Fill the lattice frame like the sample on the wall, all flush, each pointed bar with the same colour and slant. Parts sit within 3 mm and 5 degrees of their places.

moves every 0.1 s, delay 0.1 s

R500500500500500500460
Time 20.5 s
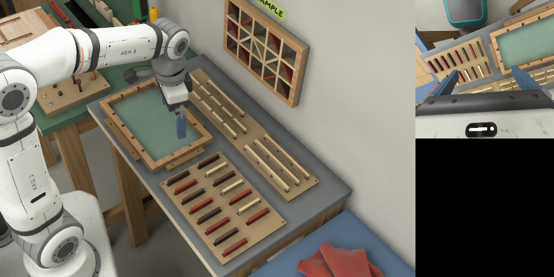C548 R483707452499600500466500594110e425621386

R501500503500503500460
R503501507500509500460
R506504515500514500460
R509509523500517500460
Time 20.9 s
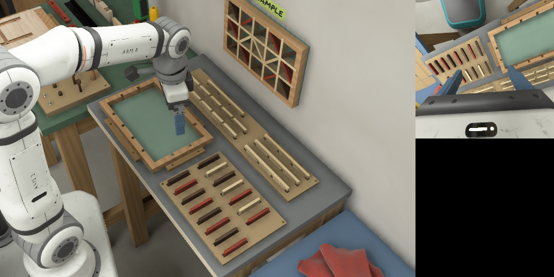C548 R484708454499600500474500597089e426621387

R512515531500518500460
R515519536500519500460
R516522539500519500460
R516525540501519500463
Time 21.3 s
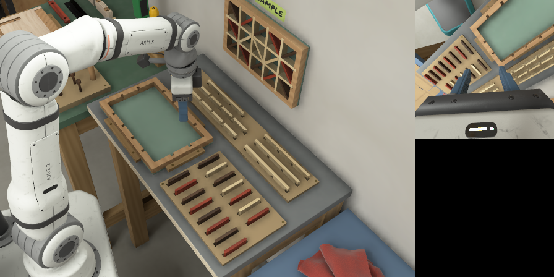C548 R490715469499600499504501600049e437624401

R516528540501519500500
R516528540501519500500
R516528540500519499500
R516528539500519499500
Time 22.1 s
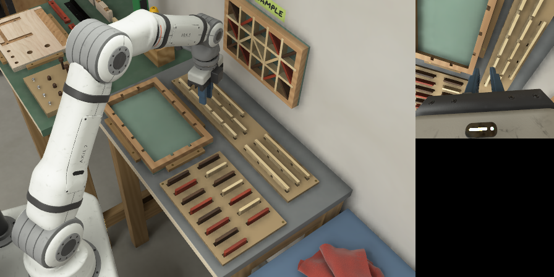C548 R503739503499600500556501583021e456642433

R515528537501519499500
R513529533500519500500
R510526525500517500500
R507521517501515500500
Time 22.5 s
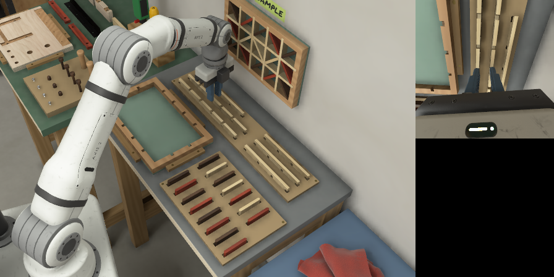C548 R508751517499600499576501565021e463656445

R504513509501511499500
hold
hold
hold
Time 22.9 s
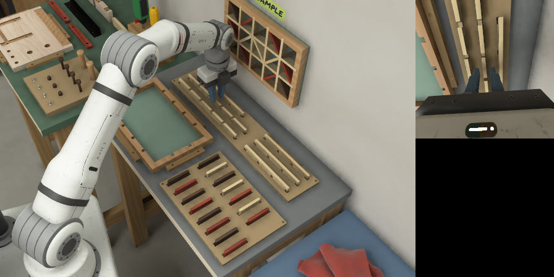C548 R509754519500600500582500557021e464659447

hold
R500501500
R499508501
R498516502500500501500
R499515502
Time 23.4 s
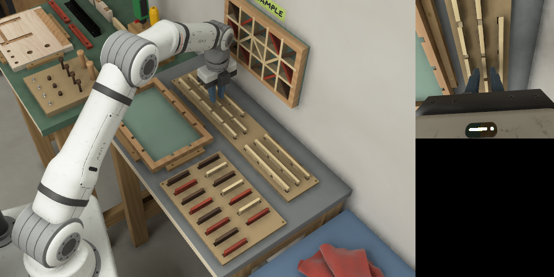C548 R509756519500600500582500557021e464660448

R500508501
hold
hold
R500500500500500500480
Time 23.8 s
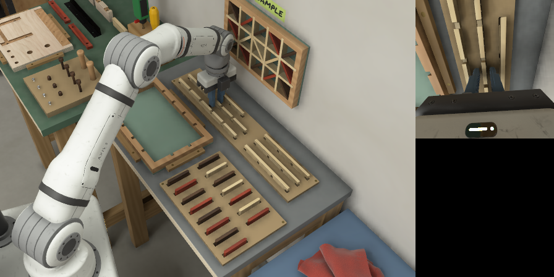C548 R509759520499600500582501557021e465661449

hold
hold
hold
hold
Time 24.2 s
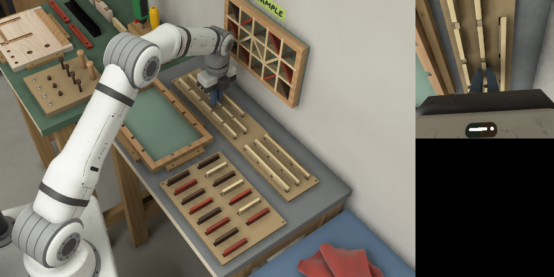C548 R509759520499600500582501557008e465661449

hold
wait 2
R500493500
R499485499
R494475498
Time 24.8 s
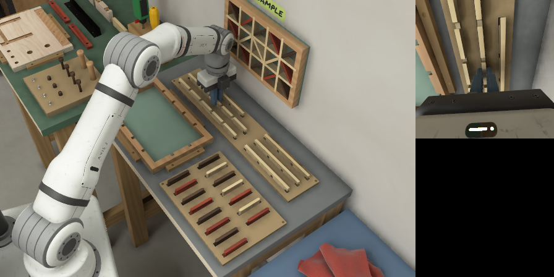C548 R509757520499600500582501557007e464660448

R488472495499500499500
R478477491
R469486488
R461494484499500500500
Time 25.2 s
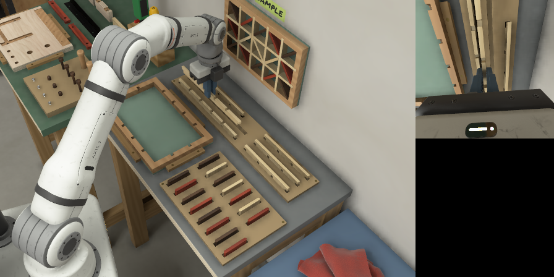C548 R500748516500600499582500557007e458651443

R455498482
R452500481499500499500
R453501481498500499500
R458503483
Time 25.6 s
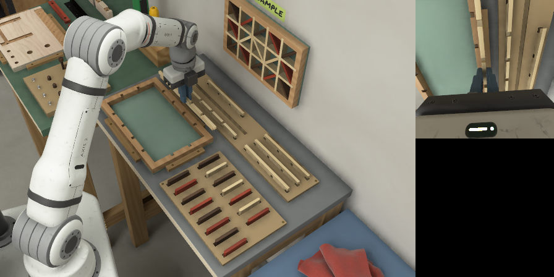C548 R484748510501600498582500557007e450644439

R464506486
R474507490499500500500
R483506493
R492504497
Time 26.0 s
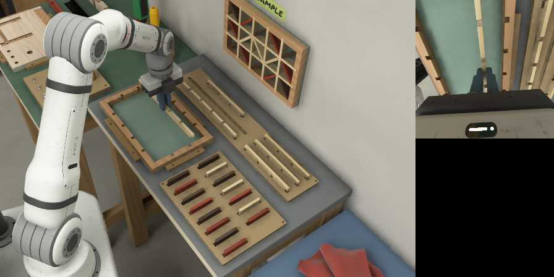C548 R470750504502600496582500557007e442639435

hold
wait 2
R500501499
R500502498
R501507499
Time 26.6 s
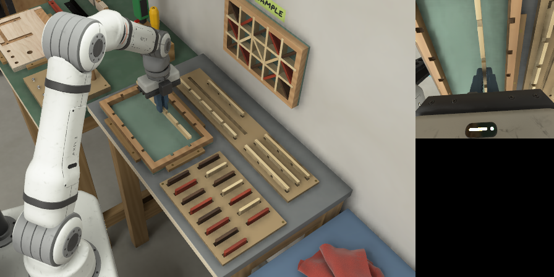C548 R469751503502600496582501557007e442639435

R501511500499500500500
R500510500
R499506500
R499502499
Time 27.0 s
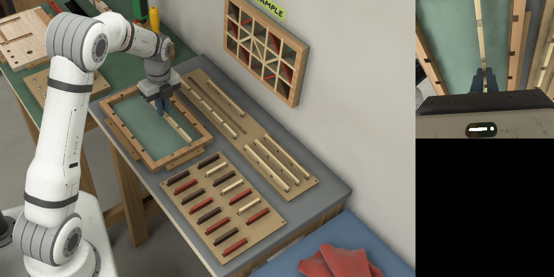C548 R470755503502600495582501557007e442640437

R499502499
R499503500501500500500
R499504501502500501500
R499504502
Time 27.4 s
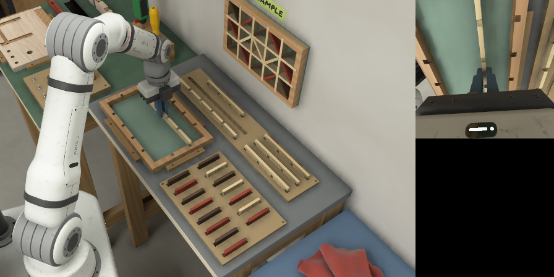C548 R469756503502600496582501557007e443640437

R500505502502500501500
R499504501502500501500
R499502499501500501500
R500502499501500501500
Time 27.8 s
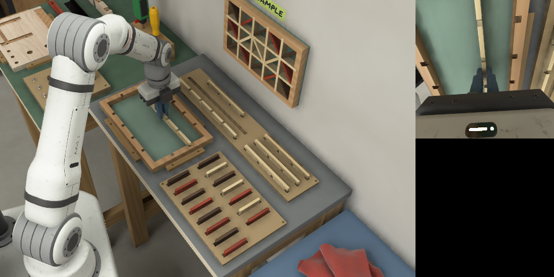C548 R469758504500600498582501557007e443641437

R501503500
R500504500
R500505499501500501500
hold
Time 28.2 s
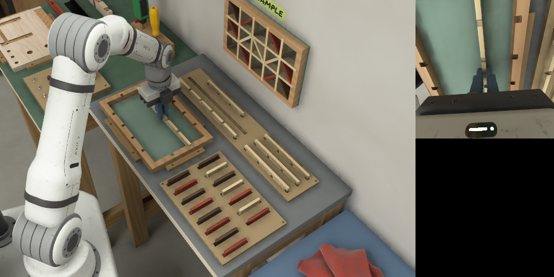C548 R469759504499600499582501557007e443641437

hold
R500501500499500499500
hold
hold
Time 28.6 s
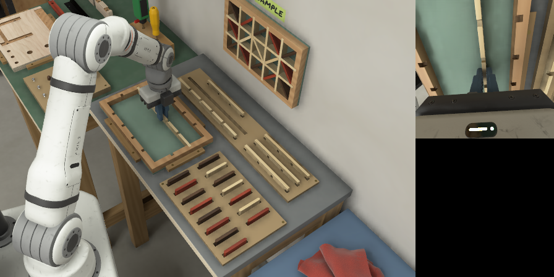C548 R469759504499600500582501557007e444641437

R500501500499500500513
hold
hold
hold
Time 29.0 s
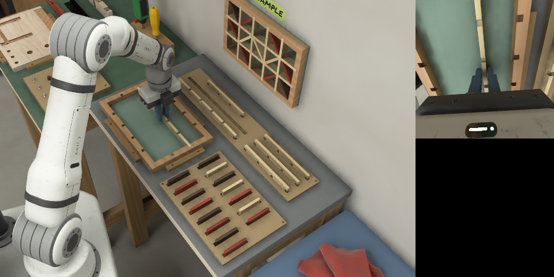C548 R469760504499600500582501557020e444641438

R500498500
R500491500
R501484500
R506481501
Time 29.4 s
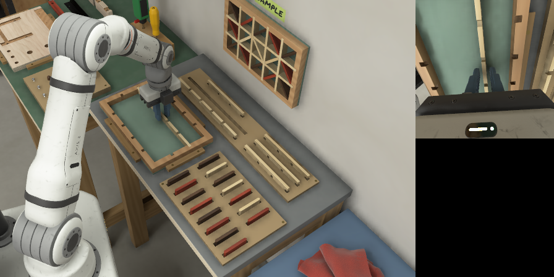C548 R469758504499600500582501557020e444641437

R513484504
R524489508
R533495511
R543499514
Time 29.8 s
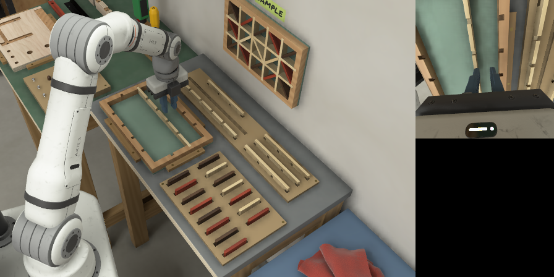C548 R476752506499600500582501557020e445640436

R548502516
R546504515500500499500
R539505513
R528505509
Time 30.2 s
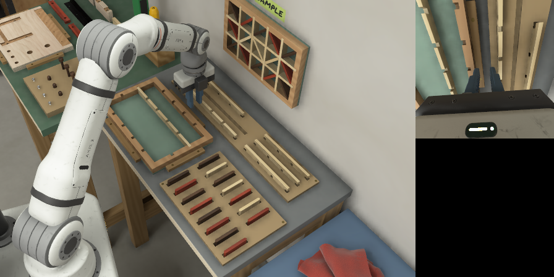C548 R496753513499600499582501557020e457650442

R519506506
R509504503
hold
R500499500
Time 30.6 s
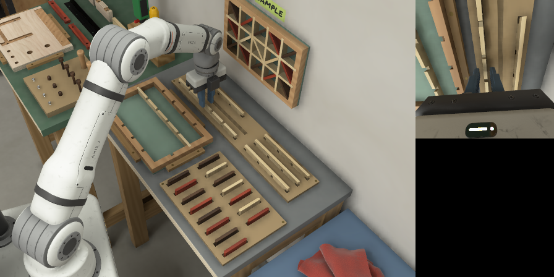C548 R501755515499600499582501557020e460653444

hold
R500501500
R500507500
R500514500
R500514500
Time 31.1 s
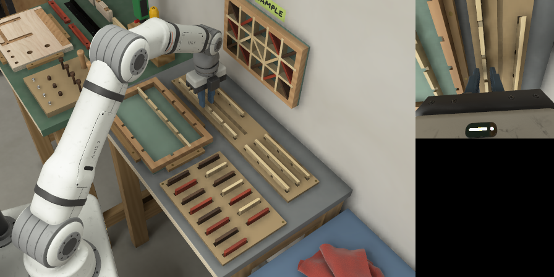C548 R502756515500600500582501557020e460654445

R500508500
R499502500
hold
R500500500
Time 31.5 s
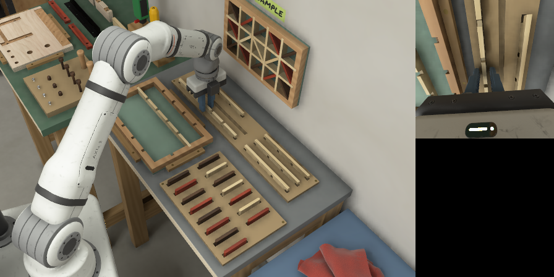C548 R502759515499600500582501557020e460655446

R500500500500500500480
hold
hold
hold
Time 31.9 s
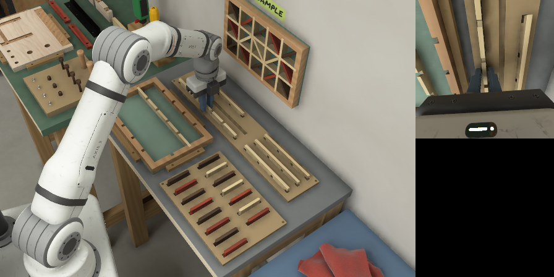C548 R501760515499600500582501557010e460655446

hold
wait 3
R500492500
R499484499
R494476497
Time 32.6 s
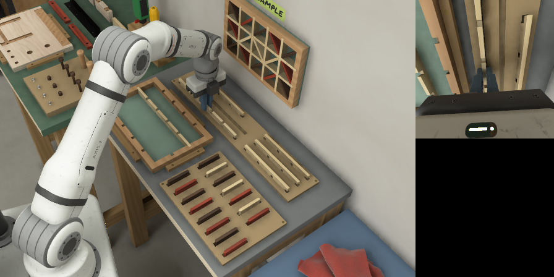C548 R501758515499600500582501557007e460653445

R487474494
R476479490499500500500
R466488485
R456495481499500499500
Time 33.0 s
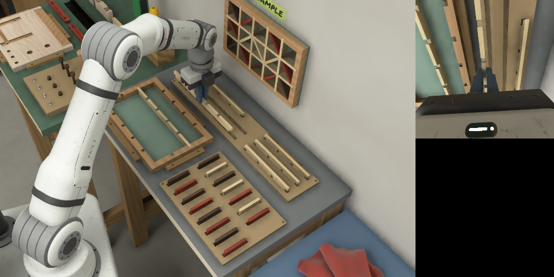C548 R494749511500600499582501557007e453646439

R450498478499500499500
R447500477
R448502477498500500500
R453503479
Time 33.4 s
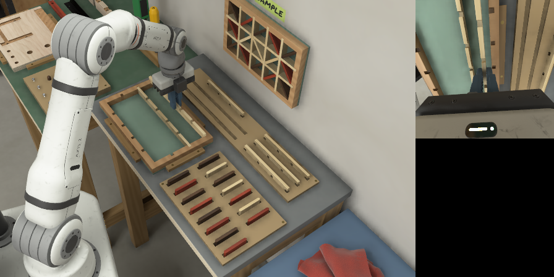C548 R474748502501600498582500557007e442637432

R460505482499500500500
R471506487499500500500
R481507492
R491505496499500500500
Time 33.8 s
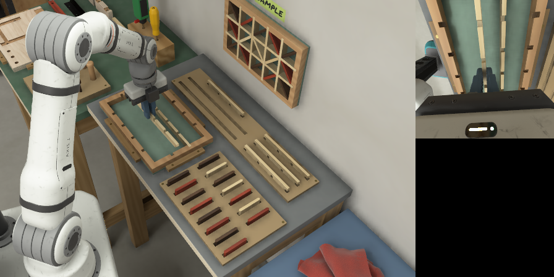C548 R459751495502600496582501557007e436634429

hold
hold
hold
R500506501
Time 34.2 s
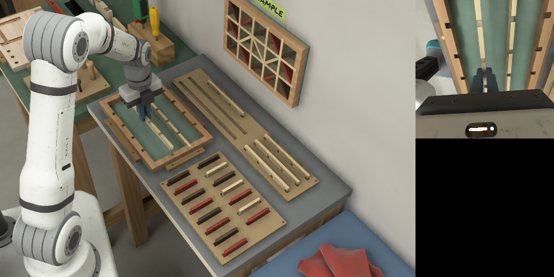C548 R458751495502600496582501557007e436634429

R500511501
R500510501
R500505500
R499502499
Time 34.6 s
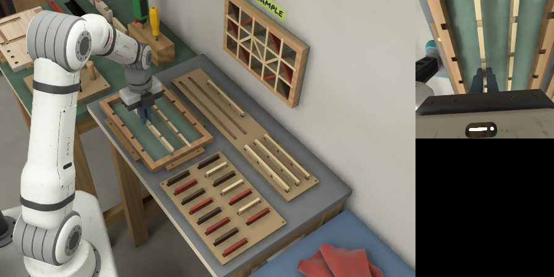C548 R458755495502600496582501557007e436635431

R498502499
R499503501501500500500
R499504502502500501500
R500505502
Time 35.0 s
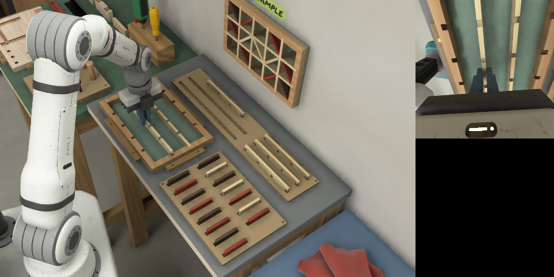C548 R457756495502600496582500557007e436635431

R501505501502500501500
R500503500
R499502499501500501500
R499502499
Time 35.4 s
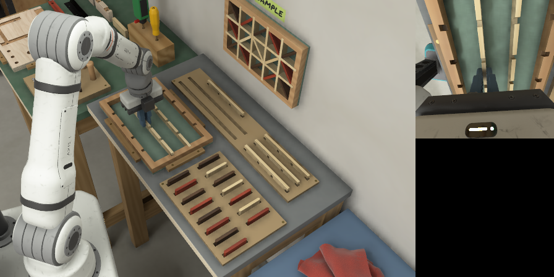C548 R457758496501600499582500557007e437636432

R500503499
R500504500501500500500
R500504500
hold
